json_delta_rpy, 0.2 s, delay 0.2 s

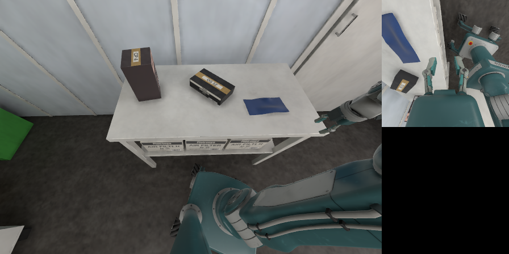R 404 -211 192, 7 4 -100, -94 -33 -8, 35. Base. Camera 3 176 625, 45 17 -88, 35 -94 0

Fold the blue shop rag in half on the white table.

{"done": true}
